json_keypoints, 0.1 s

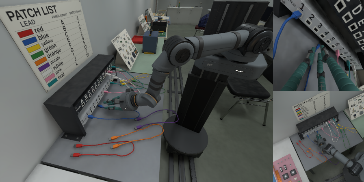R 496 -471 49, 16 -87 -46, 9 -45 89, 23. Base. Camera 843 -49 576, -66 -41 -63, -52 86 -1
{"arm": {"points": [476.3, -366.3, 103.9, 494.0, -461.1, 29.4, 497.8, -480.7, 67.8]}, "base": [0.0, 0.0, 0.000]}

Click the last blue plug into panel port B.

{"arm": {"points": [471.5, -386.8, 90.5, 491.4, -480.9, 15.5, 495.3, -500.6, 53.8]}}
